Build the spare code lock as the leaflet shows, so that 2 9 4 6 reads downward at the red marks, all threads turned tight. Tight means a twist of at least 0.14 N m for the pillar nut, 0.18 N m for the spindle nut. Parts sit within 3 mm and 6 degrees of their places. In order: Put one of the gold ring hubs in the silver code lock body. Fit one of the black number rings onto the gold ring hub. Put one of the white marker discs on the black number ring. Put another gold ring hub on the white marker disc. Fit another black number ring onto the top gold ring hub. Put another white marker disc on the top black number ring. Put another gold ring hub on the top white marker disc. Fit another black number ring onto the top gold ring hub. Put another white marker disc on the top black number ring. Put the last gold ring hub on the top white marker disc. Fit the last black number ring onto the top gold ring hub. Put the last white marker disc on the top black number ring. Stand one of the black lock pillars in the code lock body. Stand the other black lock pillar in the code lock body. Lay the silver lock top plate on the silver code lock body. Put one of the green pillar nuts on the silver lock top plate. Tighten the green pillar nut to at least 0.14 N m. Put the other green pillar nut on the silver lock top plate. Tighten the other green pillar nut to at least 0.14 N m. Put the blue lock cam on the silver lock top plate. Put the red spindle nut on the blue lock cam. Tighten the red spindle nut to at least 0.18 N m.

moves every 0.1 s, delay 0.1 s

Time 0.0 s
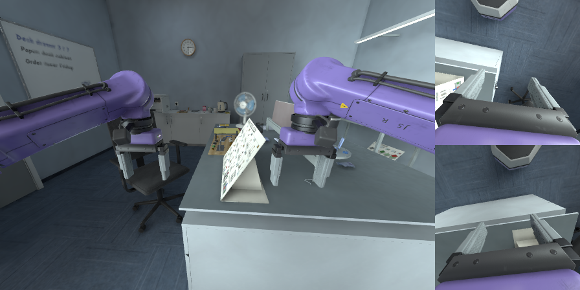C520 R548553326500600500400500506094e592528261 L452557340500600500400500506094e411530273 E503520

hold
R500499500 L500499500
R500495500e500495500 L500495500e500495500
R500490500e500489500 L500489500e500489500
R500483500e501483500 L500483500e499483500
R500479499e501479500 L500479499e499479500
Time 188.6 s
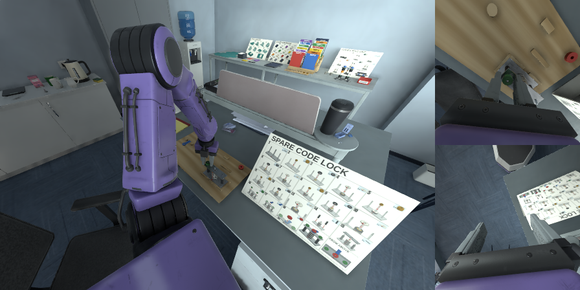C542 R609544252500600500444500583094e584519177 L490638369500600500599500487028e473516322 E556542

L500500500500438500500e532500493
L500500500500439500500
L500500500500439500500
L500500500500439500500
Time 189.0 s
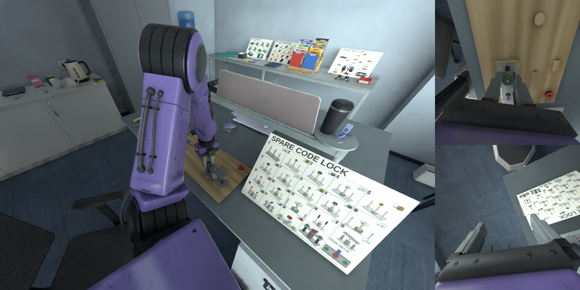C542 R609544252500600500444500583094e583519177 L490638369500600500579500561028e483516319 E556542

L500500500500439500500e531506493
L500500500500439500500
L500499500500439500500
L500500500499439500500
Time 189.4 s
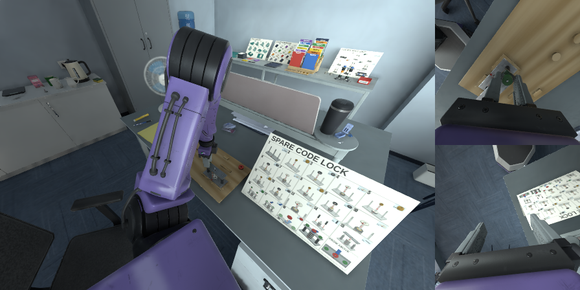C542 R609544252500600500444500583094e583519177 L490638369500600500513500599028e494517317 E556542

L500500500499439500500e526510495
L500500500500439500500
L500500500500439500500
L500500500500438500500e521511495
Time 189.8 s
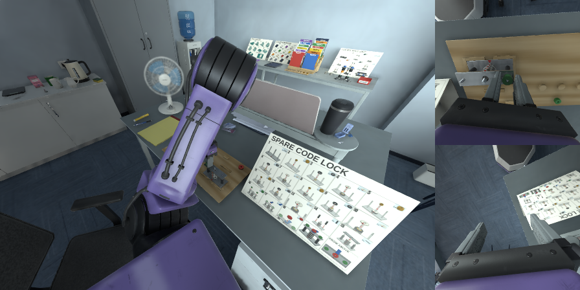C542 R609544252500600500444500583094e583519177 L490638369500600500439500580028e503521315 E556542

L500500500500438500500
L500500500500438500500
L500500500500439500500e517511496
L500500500500439500500
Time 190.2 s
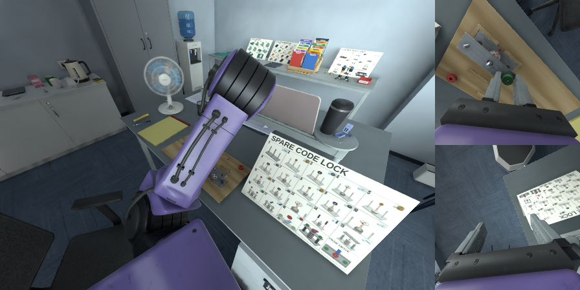C542 R609544252500600500444500583094e583519177 L490638369500600500401500513028e511524313 E556542

L500500500500439500500e516511496
L500500500500438500500
L499500500500438500500
L499500500500442500500e510508498
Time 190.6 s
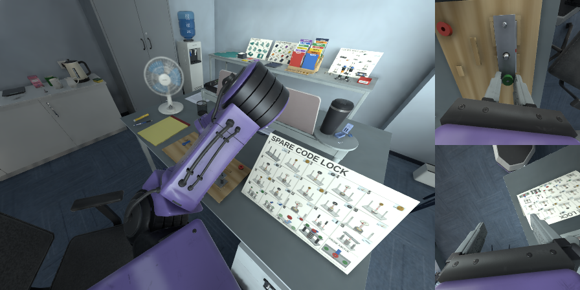C542 R609544252500600500444500583094e583519177 L490638369500600500421500439028e516528311 E556542

L500500499500461499500
L500500500500481500500
L500500500
hold
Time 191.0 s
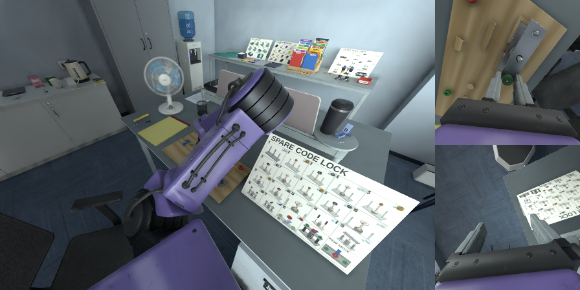C542 R609545252500600500444500583094e583519177 L489638369500600500455500411028e519531311 E556542

hold
L500500500500500500472
hold
hold
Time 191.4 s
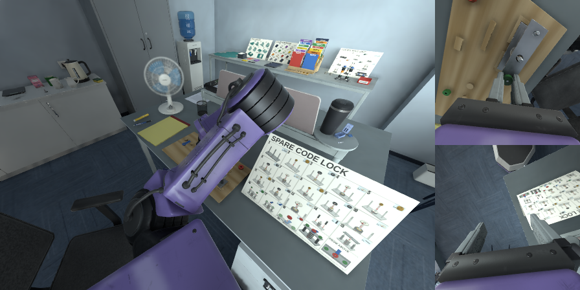C542 R609545252500600500444500583094e583519177 L489638369500600499455499411020e519531311 E556542

hold
L500500500500504500500
L500500500500522499500
L500500500500542499500e494494501
L500500500500555500500
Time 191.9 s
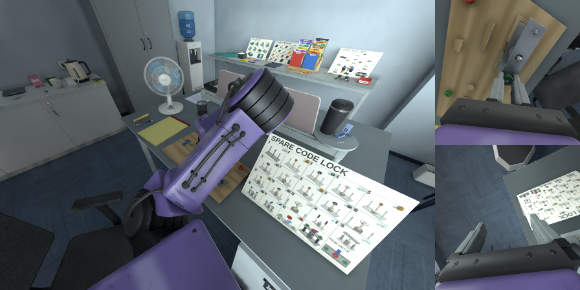C542 R609545252500600500444500583094e583519177 L489638369500600500442500418019e518530311 E556542

L500500500500559500500
L500500500500560500500e487490503
L500500500500560499500
L500500500500560500500e486491503
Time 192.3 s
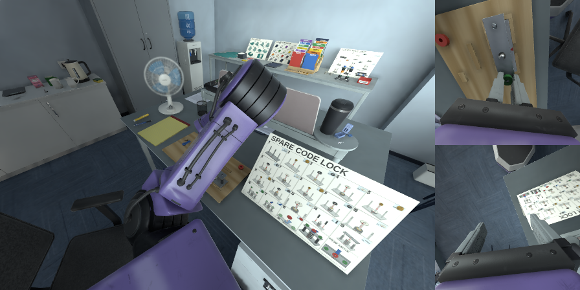C542 R609544252500600500444500583094e583519177 L489638369500600500405500470019e515527312 E556542

L500500500500560500500
L500500500500560500500e484491504
L500500500500560500500
L500500500500560500500e482490505
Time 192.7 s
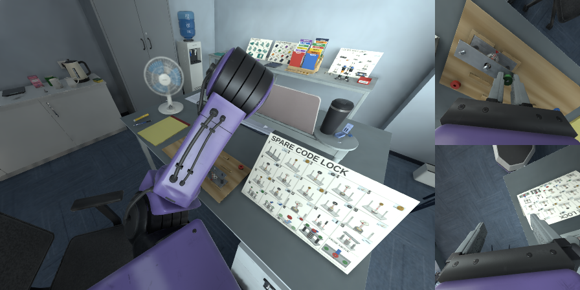C542 R609544252500600500444500583094e583519178 L489638369500600500410500545019e509523313 E556542

L500500500500560500500
L500500500499560500500
L500500500499560500500e476491506
L500500500499560499500
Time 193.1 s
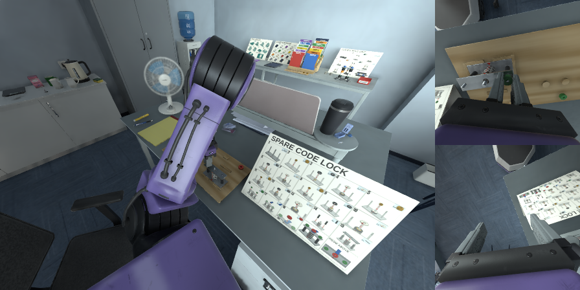C542 R609545252500600500444500583094e583519177 L489638369500600500466500594019e502520315 E556542

L500499500500560499500e475493506
L500499500500560499500
L500499500500560500500
L500499500500560500500
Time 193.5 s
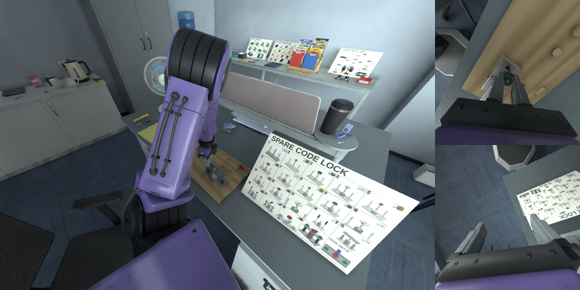C542 R609545252500600500444500583094e583519177 L489638369500600500549500587019e490517318 E556542

L500499500500557500500
L500499500500540499500e482498504
hold
L500500500500506500500
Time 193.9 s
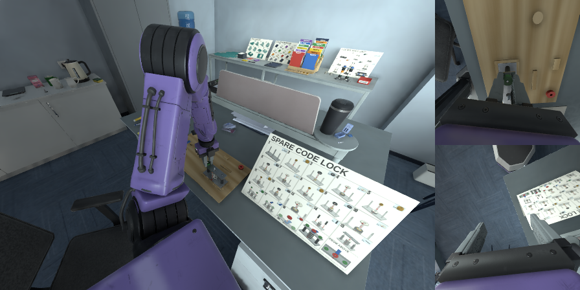C542 R609545252500600500444500583094e584519177 L490638369500600500590500543020e483516319 E556542

hold
hold
hold
hold
L500500499
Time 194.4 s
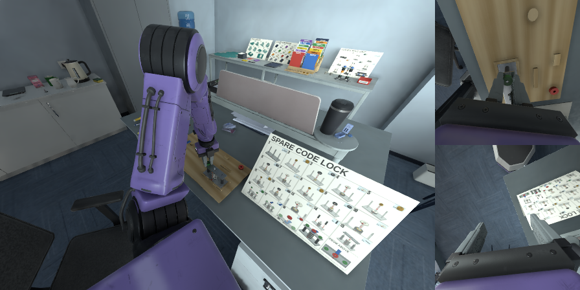C542 R609545252500600500444500583094e583519177 L490638369500600500591500542020e484516320 E556542

hold
hold
L500500499500501500510
L500500499500501500508
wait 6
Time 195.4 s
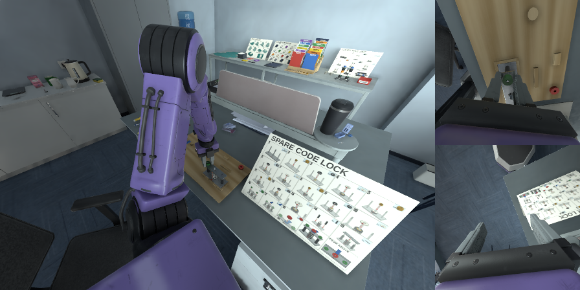C542 R609545252500600500444500583094e583519177 L490638369500600500591500541028e483516320 E556542

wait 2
L500491500
L500483502500497500507
L498479515500482500500
L496482529500466500500
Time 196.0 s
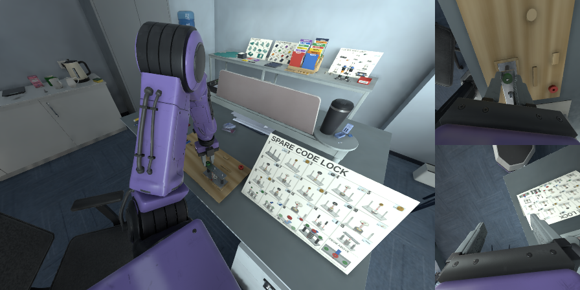C542 R609545252500600500444500583094e583519177 L490636369500600500591500542036e483515317 E556542

L495489542500454500500
L494496548499451500500
L494501550499451500500
L493502549500451500500e518528528
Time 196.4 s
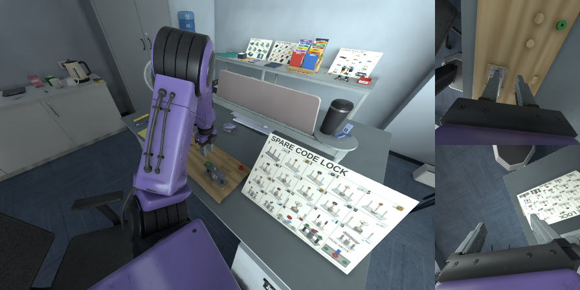C542 R609545252500600500444500583094e583519177 L488631385500600500553500585035e489521324 E556542

L493502549501451500500e517531527
L493504549501451500500
L494507549501451500500
L494511548500451500500
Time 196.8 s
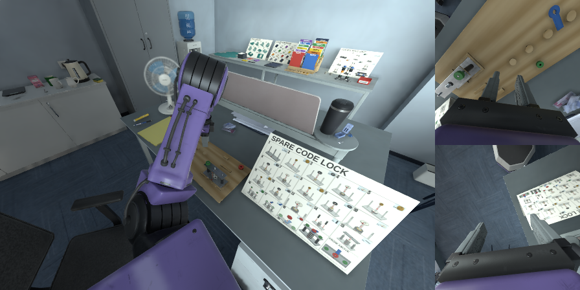C542 R609544252500600500444500583094e583519177 L485631401500600500501500600035e494529332 E556542

L494517546500450500500
L494522542501451500500
L495527532501456500500
L497528522501463500500
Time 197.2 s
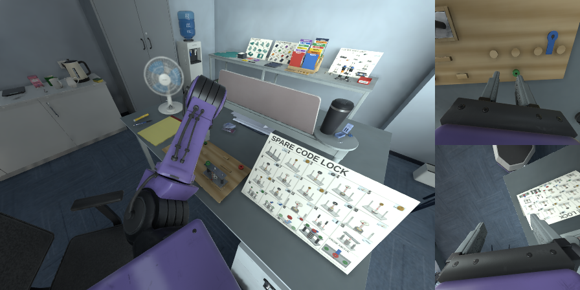C542 R609544252500600500444500583094e583519177 L483637418500600499442501582035e493544343 E556542

L498524512501472500500e501526510
L500519506501479500500e504519506
L500511502501488500500
hold
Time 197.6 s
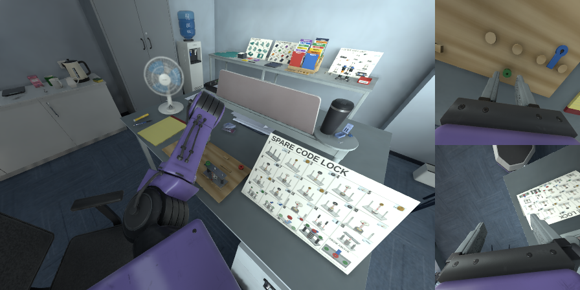C542 R609544252500600500444500583094e583519177 L483647424500600500414500551035e493557348 E556542

hold
hold
L500511499
L500520499500500500500
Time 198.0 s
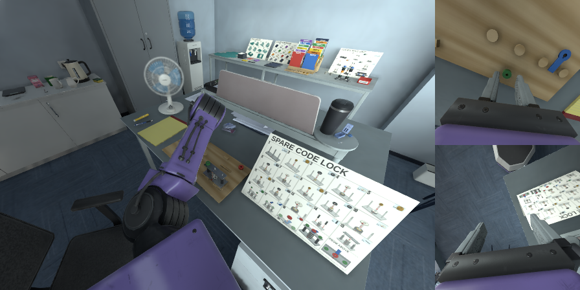C542 R609545252500600500444500583094e584519177 L483647424500600500413500549035e493557349 E556542

L500521499
L500513500
hold
hold
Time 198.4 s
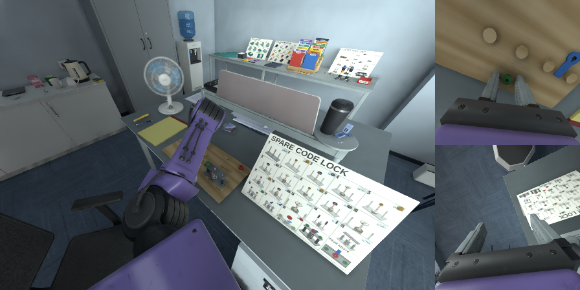C542 R609545252500600500444500583094e583519177 L483654424500600500413500549035e493560349 E556542

hold
L500500500500500500465
hold
hold
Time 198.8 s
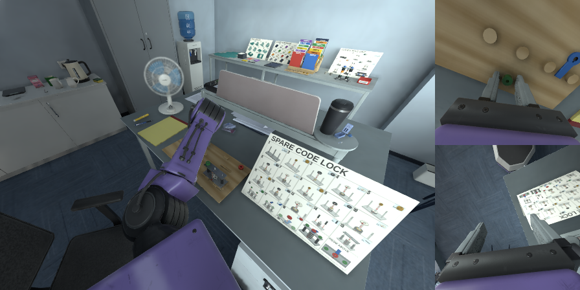C542 R609545252500600500444500583094e583519177 L483654424500600500413500549033e493560350 E556542

hold
hold
hold
Le496498501
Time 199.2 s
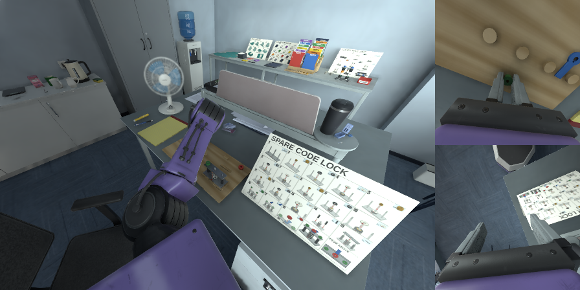C542 R609545252500600500444500583094e583519177 L483654424500600500413500549020e493561350 E556542

Le489494502
Le482491503
Le478490503
Le475492504
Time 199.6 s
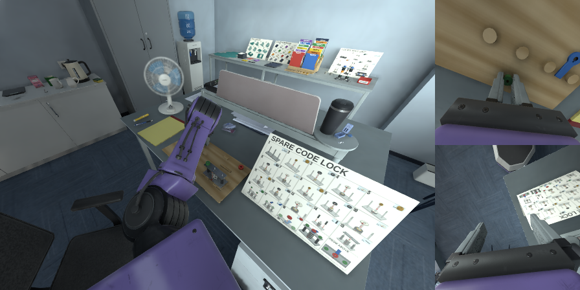C542 R609545252500600500444500583094e583519177 L483654424500600500413500549019e490559350 E556542

Le477493502
L500495500e477492501
L500480500e481485498
L501465499500495500500
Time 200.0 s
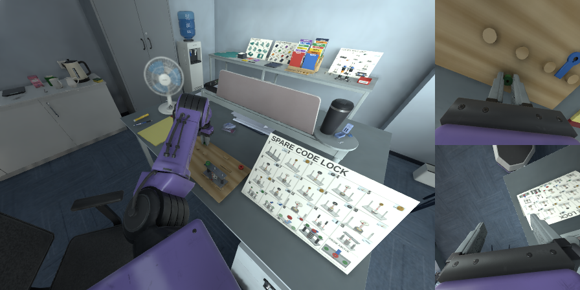C542 R609544252500600500444500583094e583519177 L483654424500600500413500549019e481556351 E556542

L502457494500479500500
L504457487500463500500
L507463478499454500500
L510470470499451500500
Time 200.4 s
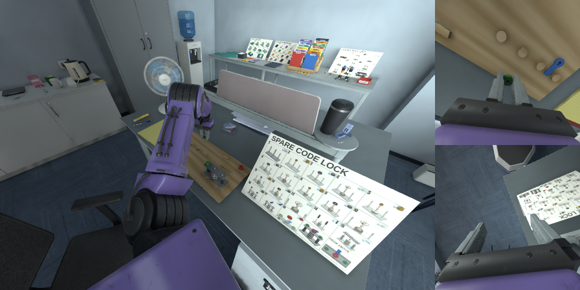C542 R609544252500600500444500583094e583519177 L483640422500600501404500528019e480545347 E556542

L512478464499451500500
L513483460499450500500
L514488458499450500500
L515492457499450500500
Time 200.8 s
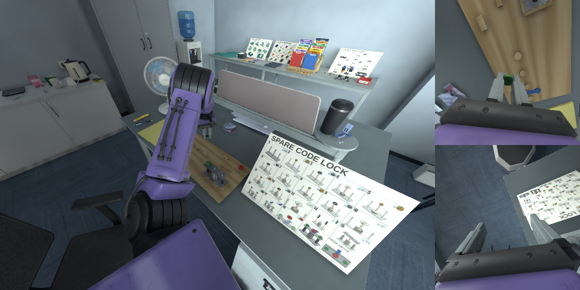C542 R609544252500600500444500583094e583519177 L487631410500600501405501467019e488533337 E556542

L515495457499451500500
L515497457499451500500
L515498456499451500500e532490465
L515499456499451500500
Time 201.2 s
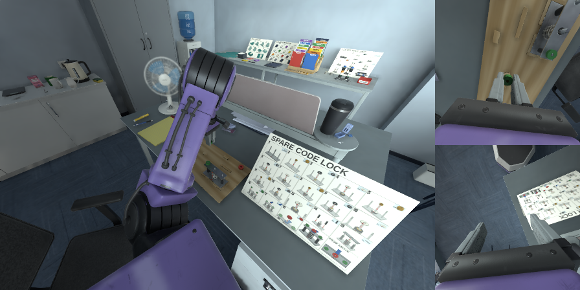C542 R609544252500600500444500583094e583519177 L493628394500600501443500418019e498525325 E556542

L515500456499450500500
L515500457500450500500
L515500457500450500500
L514500456500451500500
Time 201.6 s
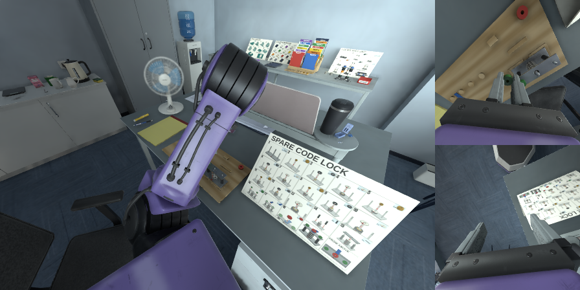C542 R609544252500600500444500583094e583519177 L498628379500600500502500400019e509522312 E556542

L515501456499451499500
L514501458499453499500e504492466
L513501463499458500500e498490471
L510500469499465500500e497492475
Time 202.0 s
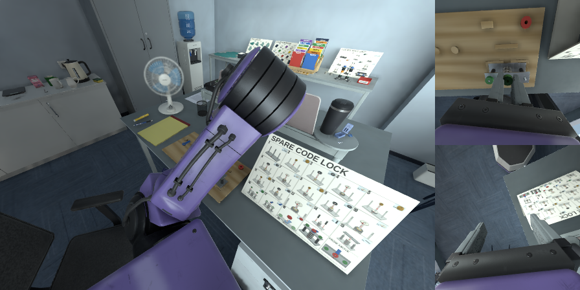C542 R609544252500600500444500583094e583519178 L503628363500600501560500420019e515521297 E556542

L508500476499473500500e498495480
L506500483500481500500e496495487
L504500491500490500500e495496494
L501500497e498498499
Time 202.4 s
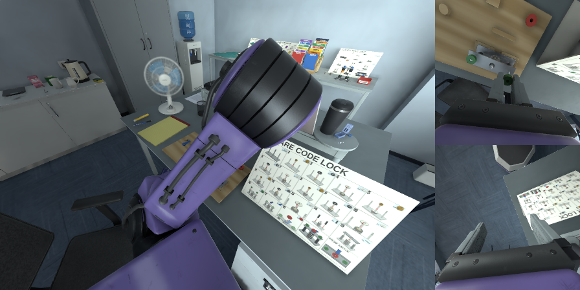C542 R609545252500600500444500583094e583519177 L506628353500600500585500447019e513519290 E556542

Le499500501
hold
hold
L500500500
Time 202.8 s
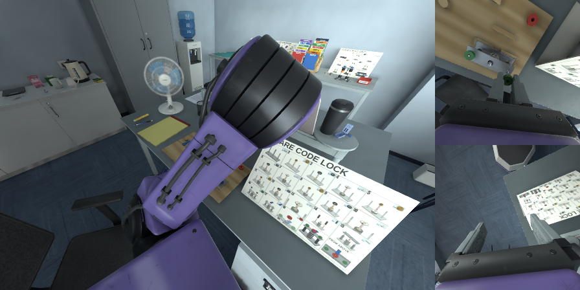C542 R609545252500600500444500583094e583519177 L507628352500600500587500450019e513518289 E556542

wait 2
L499511499
L499521499
L499524499
L499519500
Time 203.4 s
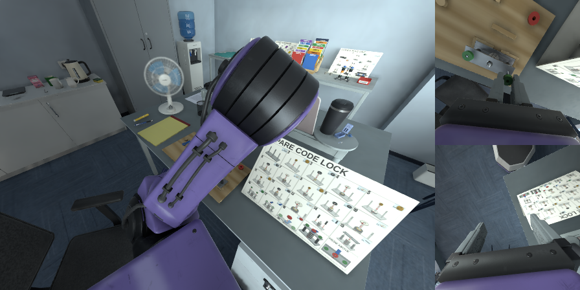C542 R609545252500600500444500583094e583519178 L507631352500600500587500450019e513519292 E556542

L500513500
L500509499
hold
hold
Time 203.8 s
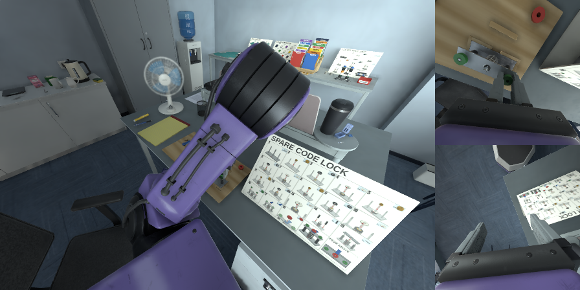C542 R609545252500600500444500583094e583519177 L506637352500600500587500450019e514520296 E556542

hold
L500501500500523500500
L500501500500546500500
L500501500500562500500
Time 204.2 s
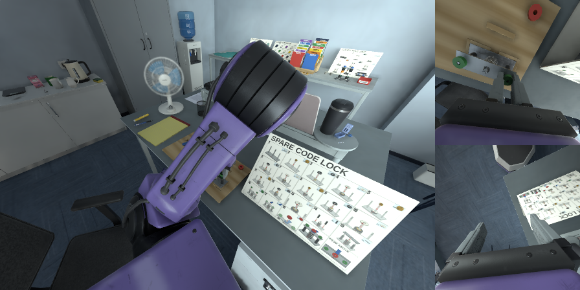C542 R609545252500600500444500583094e583519177 L506637352500600500578500438019e513520297 E556542

L500501500500565500500
L500501500500566500500
L500501500499566500500
L500501500499566500500
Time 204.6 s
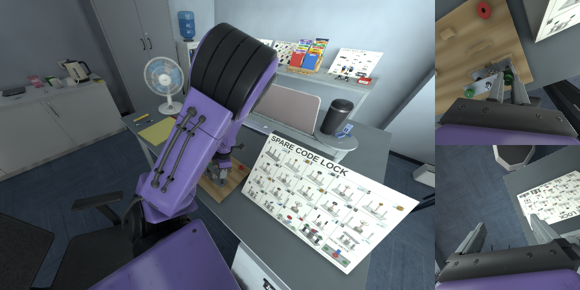C542 R609545252500600500444500583094e583519177 L506637352500600501508501400019e506516301 E556542

L500501500499566500500
L500501500499566500500
L500501500499565500500
L500501500499565500500
